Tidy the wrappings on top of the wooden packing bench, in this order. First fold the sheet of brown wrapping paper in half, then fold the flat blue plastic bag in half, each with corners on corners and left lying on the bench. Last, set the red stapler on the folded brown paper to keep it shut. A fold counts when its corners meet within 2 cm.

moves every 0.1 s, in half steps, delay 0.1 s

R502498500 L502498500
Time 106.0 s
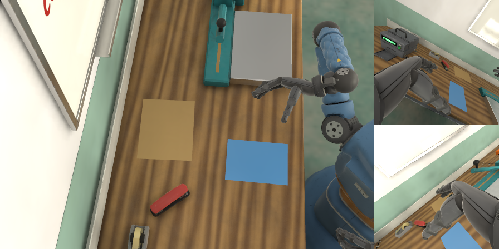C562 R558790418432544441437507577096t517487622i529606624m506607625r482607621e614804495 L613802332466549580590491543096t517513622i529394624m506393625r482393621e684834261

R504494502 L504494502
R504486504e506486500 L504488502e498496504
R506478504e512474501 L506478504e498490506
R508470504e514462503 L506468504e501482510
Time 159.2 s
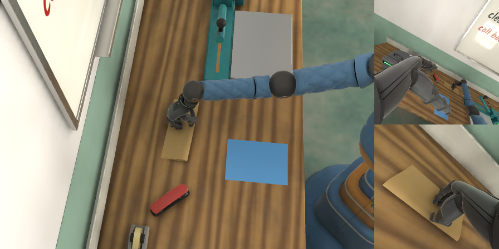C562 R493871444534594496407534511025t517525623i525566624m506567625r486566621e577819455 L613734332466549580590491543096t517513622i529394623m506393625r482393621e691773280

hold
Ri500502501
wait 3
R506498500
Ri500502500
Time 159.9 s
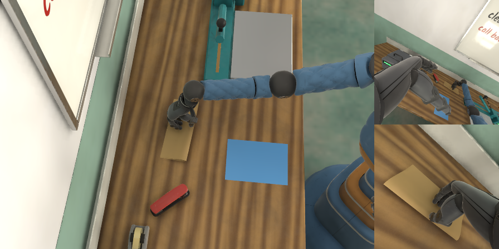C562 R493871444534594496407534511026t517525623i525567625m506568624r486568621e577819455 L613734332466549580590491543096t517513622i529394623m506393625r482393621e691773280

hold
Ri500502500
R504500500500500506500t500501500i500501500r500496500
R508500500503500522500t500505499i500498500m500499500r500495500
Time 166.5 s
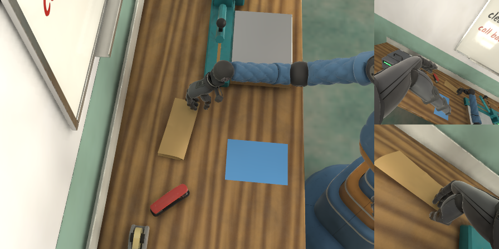C562 R508866461515598488403517519022t517528624i525566624m506566624r486566621e597838478 L613734332466549580590491543096t517513622i529394624m506393625r482393621e691773280

R502496500
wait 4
R502496500
hold
hold
hold
R497496476500502500500
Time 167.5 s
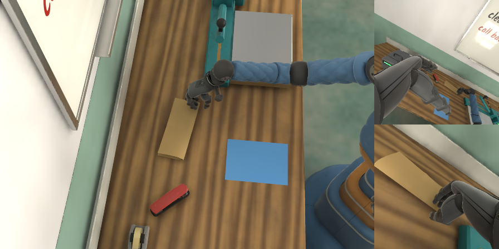C562 R507866461515598488403517519022t517528624i525566624m506566624r486566621e597838478 L613734332466549580590491543096t517513622i529394623m506393625r482393621e691773280

R491496450
R488498431500502500500
R486500423500504500500
R486498421500504500500
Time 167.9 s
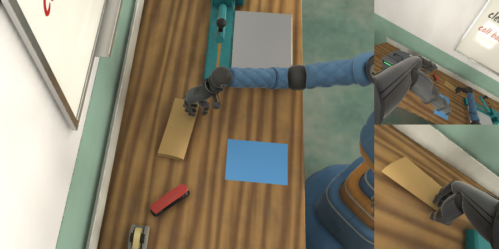C562 R505866450515598488404518520022t517528624i525566624m506566624r486566621e593837469 L613734332466549580590491543096t517513622i529394624m506393625r482393621e691773280

R486496421500504500500
R486498425
R488500431500502502500
R493508452500502502500
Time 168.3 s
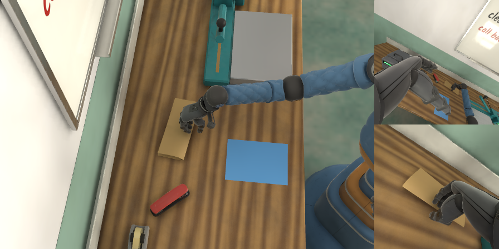C562 R501867433515598488404518523022t517528624i525566624m506566624r486566621e588836458 L613734332466549580590491543096t517513622i529394624m506393625r482393621e691773280

R497516474
R499522490
R500518498
R502496500
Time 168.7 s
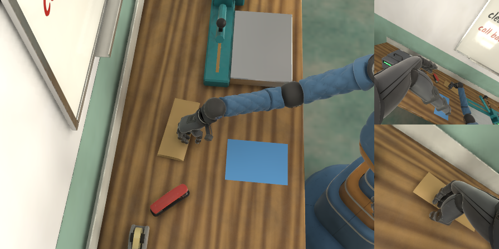C562 R499871428515598488404517524022t517528624i525566624m506566624r486566621e588836455 L613734332466549580590491543096t517513622i529394624m506393625r482393621e691773280

R504474494
R498470472
R491480450
R489490445
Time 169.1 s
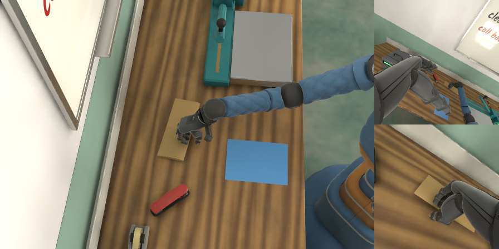C562 R498867423515598488404517524022t517528624i525566624m506566624r486566621e586834451 L613734332466549580590492543096t517513622i529394624m506393625r482393621e691773280

R491496452
R494506468
R497514484
R502520494
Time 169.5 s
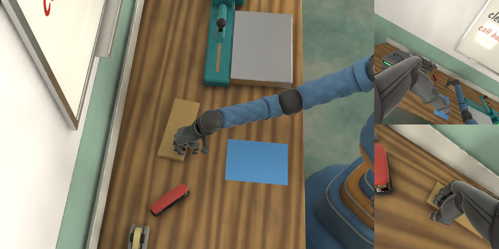C562 R496869415515598488404517524022t517528624i525566624m506566624r486566621e584831445 L613734332466549580590491543096t517513622i529394624m506393625r482393621e691773280

R504516500
R506490500500500504500
R508462500500502508500
R508452500503502510500
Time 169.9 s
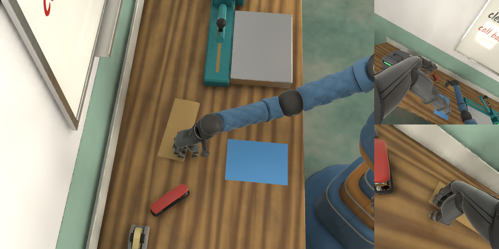C562 R496869414513598488404515524022t517528624i525566624m506566624r486566621e585833446 L613734332466549580590491543096t517513622i529394623m506393625r482393621e691773280

R508456500502500508500
R506472500
hold
hold
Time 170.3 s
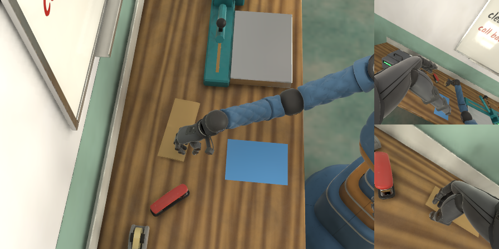C562 R497862414508599489404511524022t517528624i525566624m506566624r486566621e585833447 L613734332466549580590491543096t517513622i529394624m506393625r482393621e691773280

hold
R504484500e500486496 L506486502e492494506
R504468500e502470492 L506470504e491480511
R502452500500500502500e503458486 L506454504e491466513
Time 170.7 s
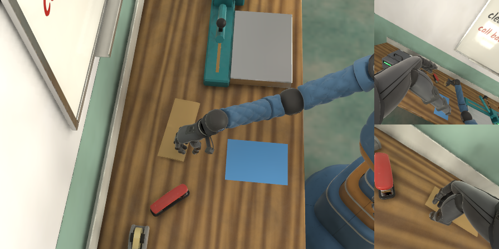C562 R497859414508599489404511524022t517528624i525566624m506566624r486566621e586830446 L613731332466549580590491543096t517513622i529394624m506393625r482393621e690771281

R504446502e503454484 L506448500e489460515
R504450500e503452486 L504452500e491462513
R502456500e503452488 L502456500e493464512
R502460500e503454488 L500460498e495466510
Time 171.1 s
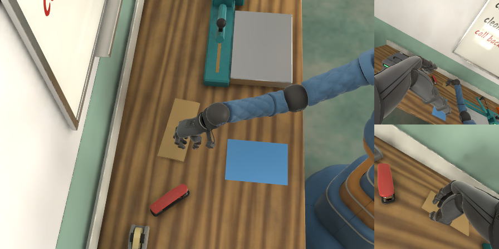C562 R497849414508599489404510524022t517528624i525566624m506566624r486566621e587821444 L614721332466549580590491543096t517513622i529394623m506393625r482393621e689762284

R502468500e505456488 L502468498e496474508
R502482500500500500500e505468488 L502484500500500500500e496488506
Le494500504
hold
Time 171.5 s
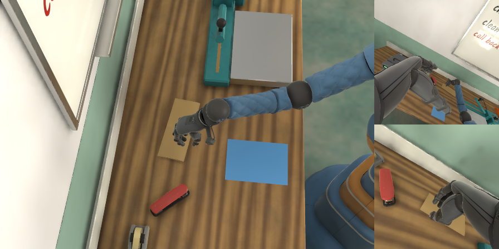C562 R497845414508599489404511524022t517528624i525566624m506566624r486566621e588814442 L613717332467549580590491543096t517513622i529394624m506393625r482393621e688759285

R502496502
hold
R504494502t500499500i500501500m500501500r500501500
R520500499500498502500t500494500i501506500m500506500r499506500
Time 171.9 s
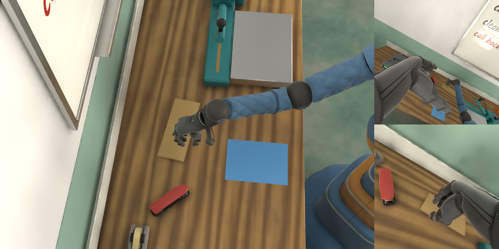C562 R497845414508599489404510524022t517528624i525566624m506566624r486566621e588815442 L613717332466549580590491543096t517513622i529394623m506393625r482393621e688759285

R544506498502496502500t500488500i501512500m500512500r499511500
R566512494504494504500t500484500i501516500m500516500r499512500
R582516494506494506500t500482500i502517500m500517500r499514500
R590518493506492506500t500482500i502517500m500517500r498517500
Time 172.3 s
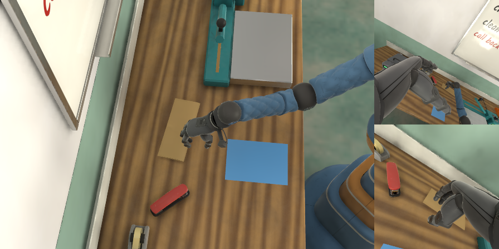C562 R510848413505600492402507521055t517511624i527583625m506583625r484580621e597825446 L613717332467549580590491543096t517513622i529394623m506393625r482393621e688759285

R592518493504492506500t500482500i502516500m500517500r498518500
R592520493506492504500t500483498i501513500m500517500r498520500
R590520493506490504500t500483495i502516496m500517497r498516498
R588520493506492504500t500487494i501514495m500514496r499515496
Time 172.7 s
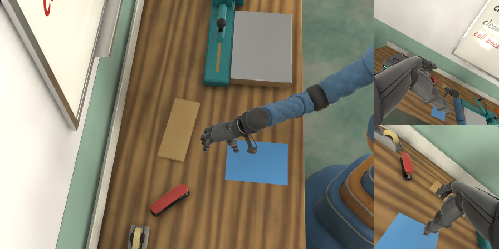C562 R529853411501600497401501514096t517489622i529603624m506605624r482605621e611836452 L613717332466549580590491543096t517513622i529394624m506393625r482393621e688759285

R586522493504494504500
R572522496504494502500
R556522497502496502500
R544522498
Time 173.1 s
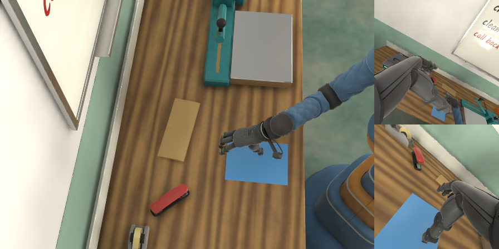C562 R545858410498600500401498511096t516481618i530613620m506613621r481614618e624841457 L613717332466549580590491543096t517513622i529394623m506393625r482393621e688759285

R540524496500498500500
R538524496
R536524498
R534524498
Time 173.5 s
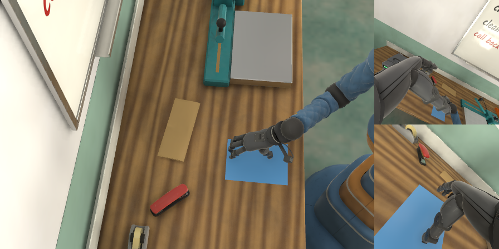C562 R553864409498600500400498510096t516481618i530613620m506613621r481614618e631844459 L613717332466549580590491543096t517513622i529394624m506393625r482393621e688759285

R534522496
R524514499
hold
hold
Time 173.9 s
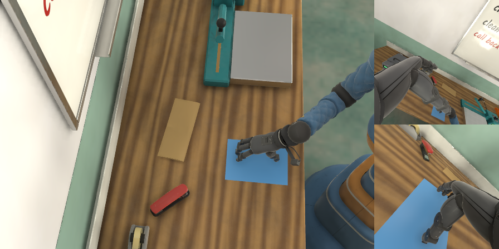C562 R557868409498600500400498510096t516481618i530613620m506613621r481614618e636845460 L613717332466549580590491543096t517513622i529394623m506393625r482393621e688759285

hold
hold
R502498502
R500500502
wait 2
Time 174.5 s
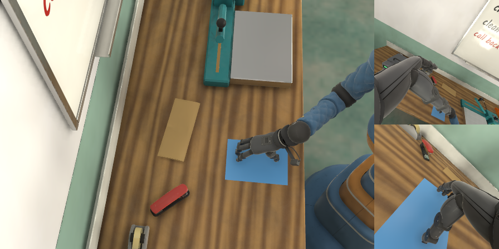C562 R557868409498600500400498510096t516481618i530613620m506613621r481614618e636845460 L613717332466549580590491543096t517513622i529394623m506393625r482393621e688759285

hold
R502508502
R502518502
R502520500
R502516500
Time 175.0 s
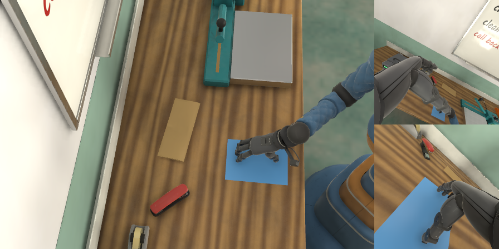C562 R557871409498600500400498510096t516481618i530613620m506614621r481614618e637845460 L613717332466549580590491543096t517513622i529394624m506393625r482393621e688759285

R502514500
R502510502
R502506502
R502504502
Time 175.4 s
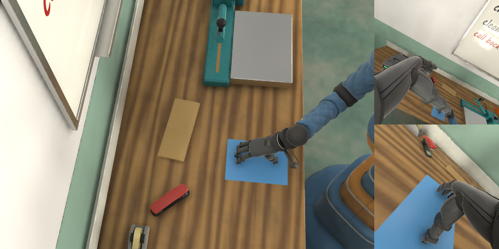C562 R557874409498600500400498510096t516481618i530613620m506614621r481614618e638845461 L613717332466549580590491543096t517513622i529394624m506393625r482393621e688759285

hold
Rt501500501
hold
Rt501500501
hold
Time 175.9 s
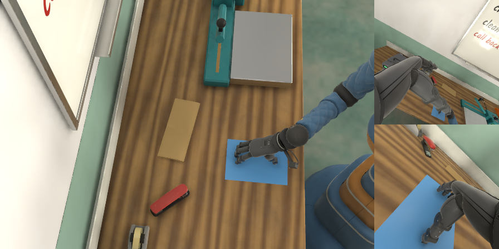C562 R557874409498600500400498510096t517480618i530613620m506614621r481614618e637845461 L613717332466549580590491543096t517513622i529394624m506393625r482393621e688759285

hold
Rm500500501
Rt501500500
hold
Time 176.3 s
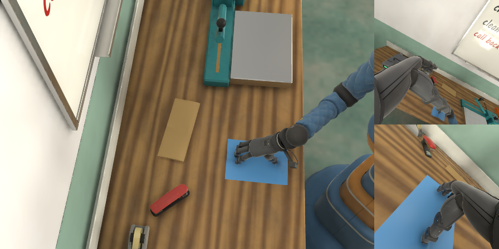C562 R557874409498600500400498510096t517480619i530613620m506614621r481614618e637845461 L613717332466549580590491543096t517513622i529394624m506393625r482393621e688759285

hold
Rt500507503i499493503m500494503r501493503
R504504502t500512505i499488505m500488503r501488503
R504502502t500513505i499488504m500487503r501487503
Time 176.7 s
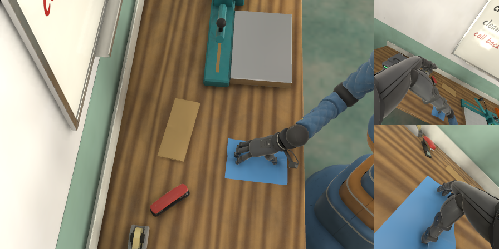C562 R557873409497600500400498510096t517482619i529609622m506613622r482610619e637845461 L613717332466549580590491543096t517513622i529394623m506393625r482393621e688759285

R504502502t501503501i500501500m500498501r500497501
Rt501508503i500499501m500497502r500497500
R502502502t501510503i500497501m500496501r500497500
hold
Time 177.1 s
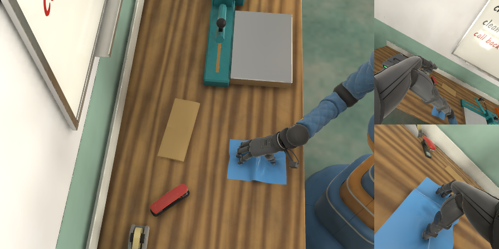C562 R557873409498600500400498510096t517488622i529604624m506606624r483601621e637845460 L613717332466549580590491543096t517513622i529394624m506393625r482393621e688759285

R502502502i500497501
Rt500509502i500497500m500495500r500496500
Ri500497501
Ri500497500
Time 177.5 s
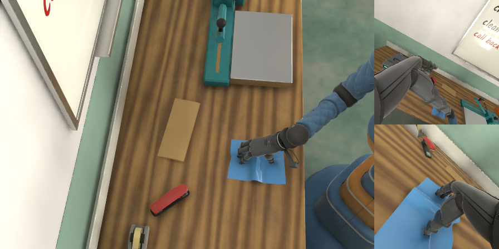C562 R557873409498600500400498510089t516494624i528597626m506601624r483597621e637845460 L613717332466549580590491543096t517513622i529394624m506393625r482393621e688759285

Rt501507501i500498500m500498500r500498500
hold
Rt501507501i500499500m500498500
Rt500505501r500499500
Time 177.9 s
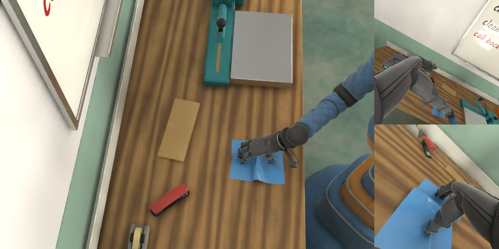C562 R557872409499600500400499510083t516497624i528595626m506598624r483594621e637845460 L614717332466549580590491543096t517513622i529394623m506393625r482393621e688759285

Rt500503500
Rt500501500i500501499r500499500
Rt501502500r500499500
Rt501506501i500498500m500498501r500498500
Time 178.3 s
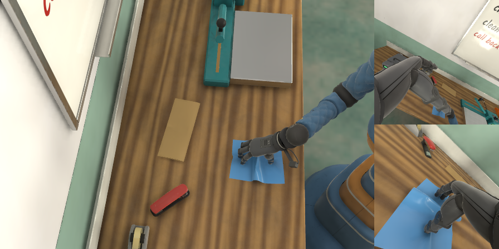C562 R557873409499600500400499510083t516497624i528595625m506597624r483593621e637845460 L613717332466549580590491543096t517513622i529394623m506393625r482393621e688759285

Rt501508501
Ri500497500m500498500
hold
R502502502i500499500m500498500r500499500
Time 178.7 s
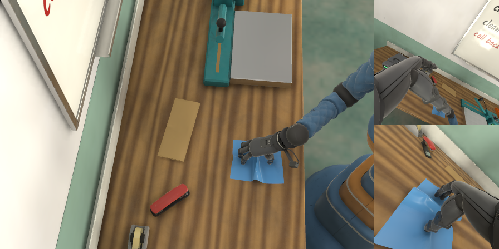C562 R557872409499600500400499510077t517500624i528592625m506595624r483592621e637845460 L614717332466549580590491543096t517513622i529394624m506393625r482393621e688759285

Rt500506500i500499500m500498500r500498500
Rt500506500
Ri500498500
Rt501506500i500498500m500498500r500498500
